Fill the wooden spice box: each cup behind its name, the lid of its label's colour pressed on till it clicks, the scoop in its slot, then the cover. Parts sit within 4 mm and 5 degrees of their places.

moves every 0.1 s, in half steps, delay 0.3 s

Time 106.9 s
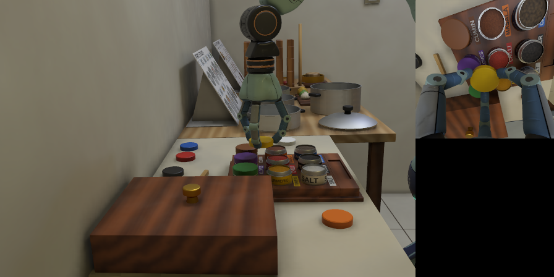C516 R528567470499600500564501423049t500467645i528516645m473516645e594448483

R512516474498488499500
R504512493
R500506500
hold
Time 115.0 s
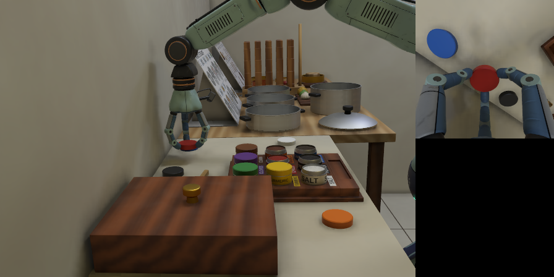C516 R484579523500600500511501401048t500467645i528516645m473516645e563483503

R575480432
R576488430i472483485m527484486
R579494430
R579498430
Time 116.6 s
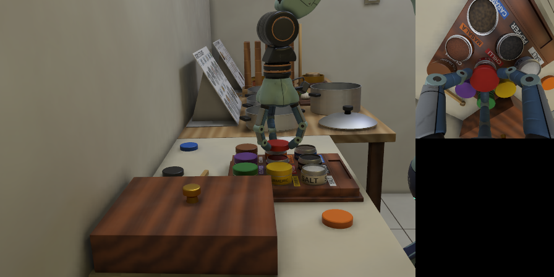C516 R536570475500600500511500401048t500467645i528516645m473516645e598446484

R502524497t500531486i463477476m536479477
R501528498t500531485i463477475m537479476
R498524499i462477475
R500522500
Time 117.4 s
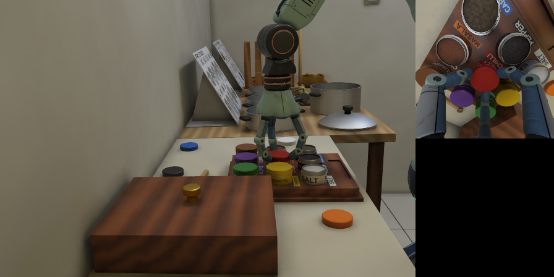C516 R537577475500600500511500401048t500467645i528516645m474516645e594449483

R503520499
R503508499
R503494499
R502486501
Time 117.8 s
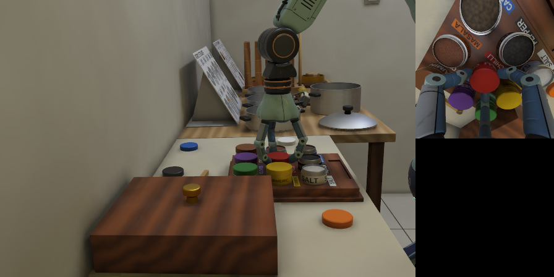C516 R536578475499600500511500401048t500467645i528516644m474516645e593449483

R502482501
R500484500
hold
hold
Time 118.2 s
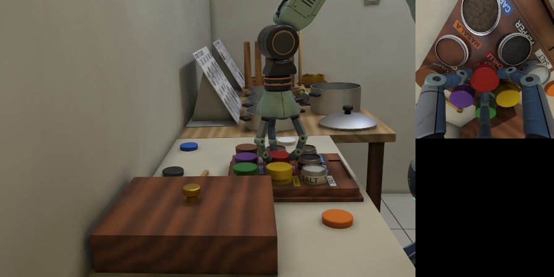C516 R537576475500600500511500401048t500467645i528516645m474515645e594448483

R500498500
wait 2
R500508500t500530486i464478477m536480476
R500518500t500523492i472483486m528484486
R500516500t500508498i490494497m510494497
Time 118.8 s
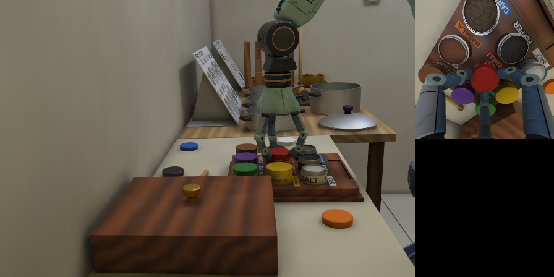C516 R537575475500600500511500401048t500467645i528516645m474515645e595448484

R500508500t500499500i500501500m499500500
Rt500497500i502502500m498501500
Ri502501500m498501500
hold
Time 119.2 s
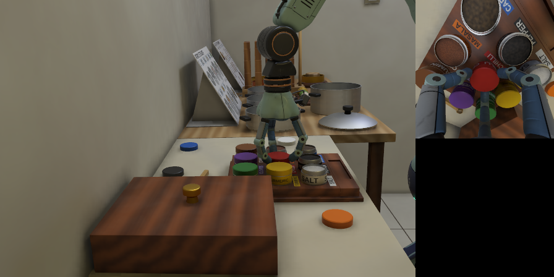C516 R537577475500600500511500401049t500466645i528517645m473516645e594449483

hold
R497486501t500496500i504502500m495503500
R491472503500498500500t500494501i505503501m494504501
R469464511500496500500t500496501i505503501m494504501
R445464519500494500500t500498501
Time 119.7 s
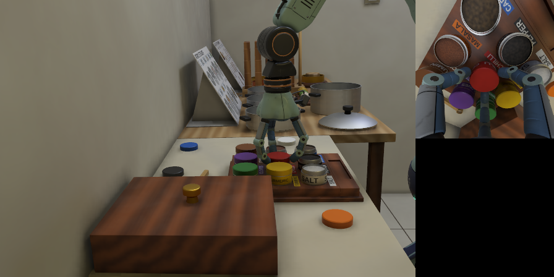C516 R537578475500600500511500401055t500463645i530518645m471517646e593449483

R422476526500490500500t500499500i502501500m498501500
R408490529500488500500t500499500
R400498533500488500500
R400500533500490500500m499500500
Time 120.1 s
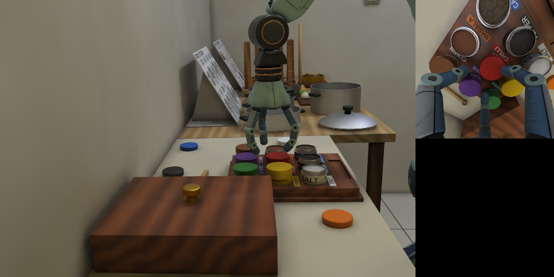C516 R532571476500600500513500401066t500458646i535521646m465521647e594448484

R400502533502488501500
R401504531501488503500
R403508532501488503500
R403514532501488503500
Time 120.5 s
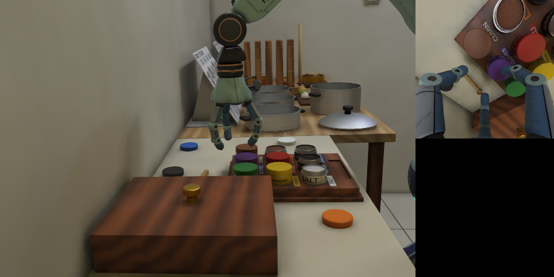C516 R509569484501600499522499402069t500457646i537521646m463521646e581458486

R407526530501490503500
R416536527502492501500
R440544519502494501500
R467546510501496503500
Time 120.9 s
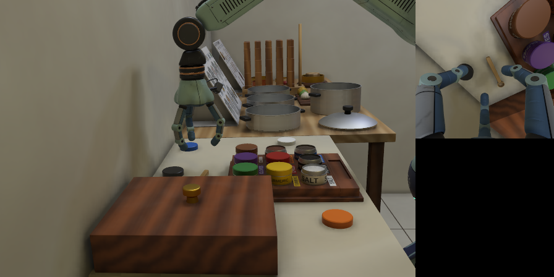C516 R488571491501600500531500405069t500457646i537521646m463521646e567473488

R486534503
R496518500
hold
R500502500
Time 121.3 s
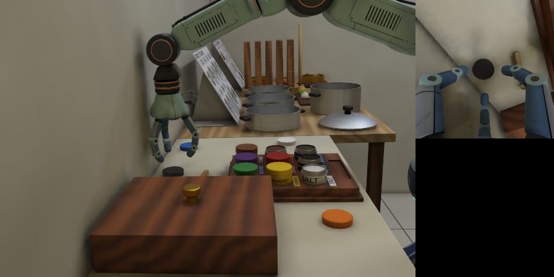C516 R475578495501600500536500407069t500457646i537521646m463521646e557490490

hold
hold
R500510500
R500522500
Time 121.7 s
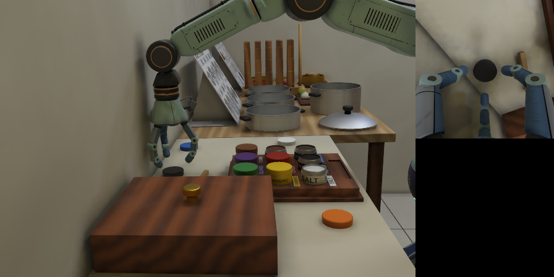C516 R474582495500600500536500407069t500457646i537521646m463521646e557491490

R500532500
R500534500t500505500i495497500m505497500
R500530500t500503500i496498500m504498500
R500518500t500514497i482489495m518490495
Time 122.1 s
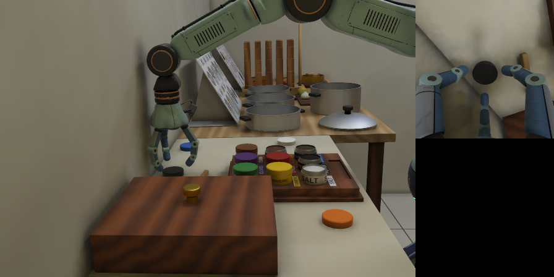C516 R474585495500600500536500407069t500457646i537521646m463521646e556492490

R500508500t500504500i496497500m504498500
Rt500503501i498498501m499501501
Rt500510498i487493497m514492496
Rt500524491i471484486m530483485
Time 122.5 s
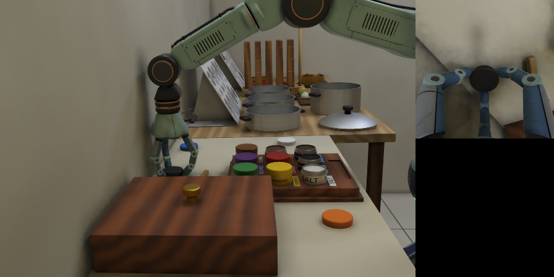C516 R474590495500600500536500407055t500464646i530518645m470517646e555495490

Rt500532485i462478476m539478475
Rt500528487i466480479m535480479
R500500500t500524490i470482483m531483483
R501486498t500523491i471484485m529484485
R506468499t500522492i472485486
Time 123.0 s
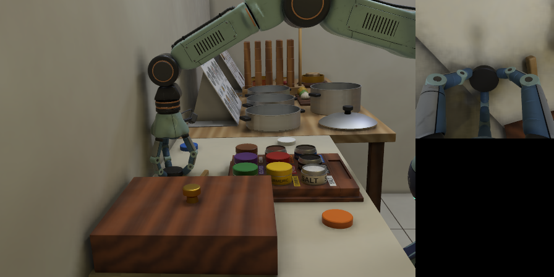C516 R474590495500600500536500407048t500467645i527516645m472516645e555495490

R517444496
R532430492t500521492m528484486
R553430484i473485486
R572438480i473486487m527484486
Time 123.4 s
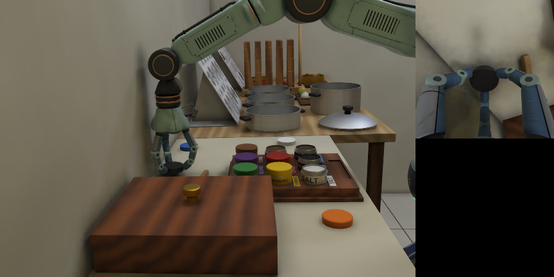C516 R475585495500600500536500407048t500467645i527516645m472516645e556493490

R585452476499498497500
R593464474
R596478474
R598486473
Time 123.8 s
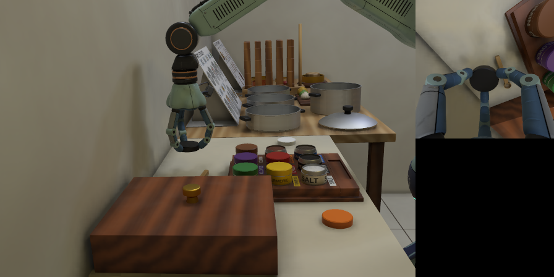C516 R487571492499600500536501407048t500467645i527516645m472516645e566475489

R599492471
R601496472
R598498473
R598500473t500520493m527485487
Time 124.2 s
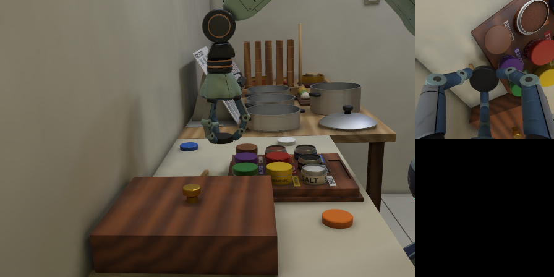C516 R506567486499600500537500407048t500467645i527516645m472516645e581458487

R599502471
R599502471
R596504474
R587508475
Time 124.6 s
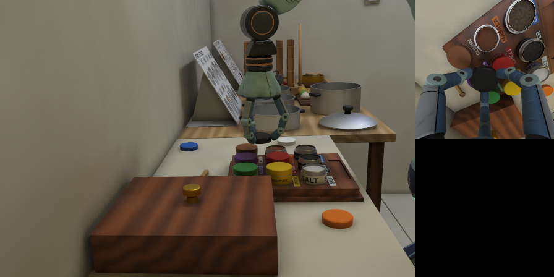C516 R530566480499600500537500407048t500467645i527516645m472516645e595448485

R570512481
R547516485i474486488m527486487
R524514492
R507512497
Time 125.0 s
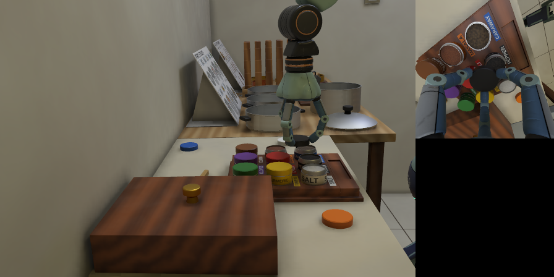C516 R548567475499600500537501407049t500467646i527516645m472516645e608442485

hold
R500502500
hold
hold
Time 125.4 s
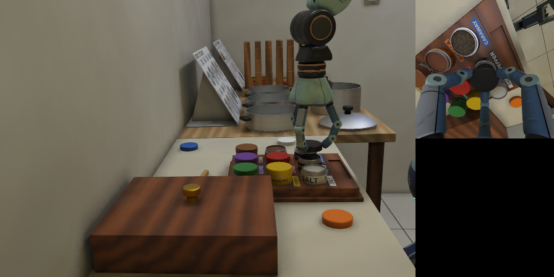C516 R555571473500600500537500407049t500467645i527516645m472516645e610441484

R500512500t500523491i470484484m530483484
R502522501t500530486i463480476m537479476
R502524501i462479475m538479475
R500522500t500530486
R500522500i463479476
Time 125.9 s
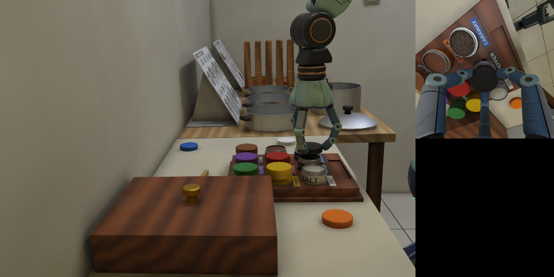C516 R555572473500600500537500407048t500467645i527516645m472516645e609441484

R500522500
R500522500
R502524501t500530486i461479475m538478475
R502524501500500500500i462478475
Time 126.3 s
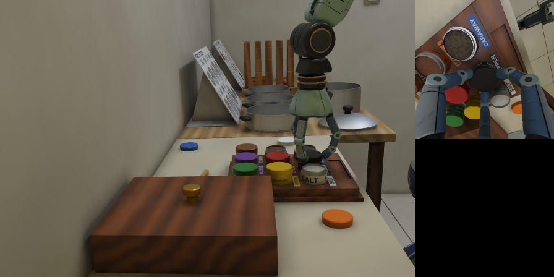C516 R555577473500600500537500407048t500468645i527516645m472516645e605443484

R502518501
R502506501t500530486
R500492500
R500484500
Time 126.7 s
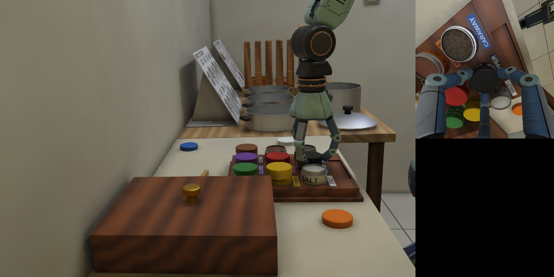C516 R555578473500600500537500407048t500468645i527516645m472516645e603444484

R502480501
R502484501
R500492500
hold
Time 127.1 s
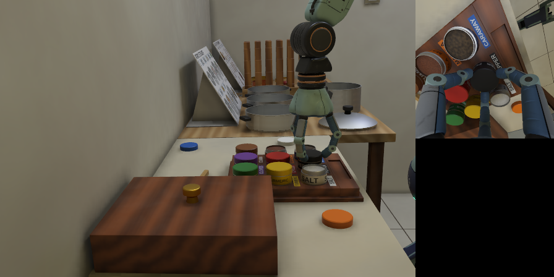C516 R555576473500600500537500407048t500468645i527516645m472516645e605443484

hold
R500508500t500528488i465480479m535479479
R500518500t500520492i474485487m527484487
R500516500t500507498i490494497m510494497
R500508500t500499500i501500500m500501500
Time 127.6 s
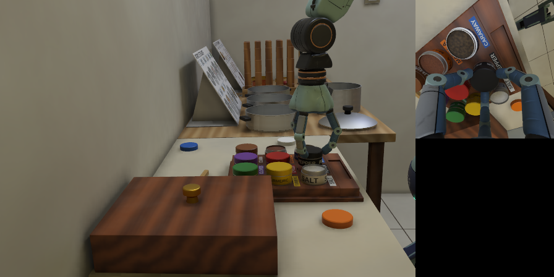C516 R555574473500600500537500407048t500468645i527516645m472516645e607442484

Rt500497500i502501500m498501500
Ri502501500m498501500
hold
hold
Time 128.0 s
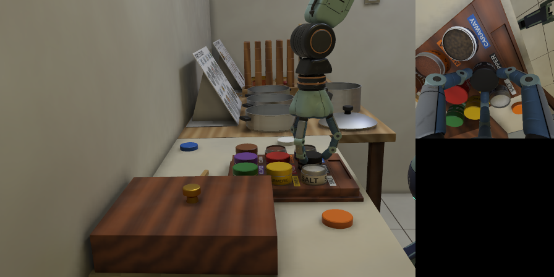C516 R555577473500600500537500407051t500466645i528516646m471517646e604443484

R500488500
R500478496500502500500t500495500i505503500m496503500
R499472476500506500500t500494501i506504500m495503500
R498472451500510500500m495503500
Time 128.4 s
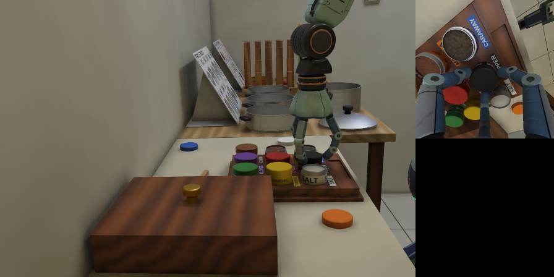C516 R555577473500600500537500407055t500464645i530517646m469518646e604443484

R498480425500514500500t500497501i503502501m497502501
R498490408498518499500i502501501m498501501
R497498401498518499500
R499502399498518499500
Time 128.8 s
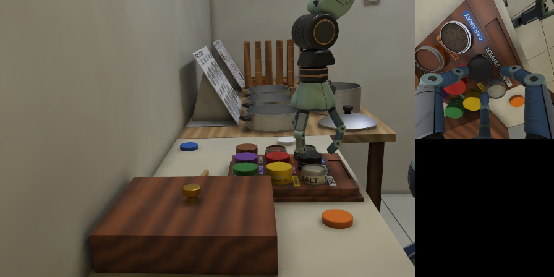C516 R555572469500600500534500406064t500459646i534520646m466520646e608441483

R500506397497520501500
R499510399497520501500
R499520402498520499500
R498532411498518499500
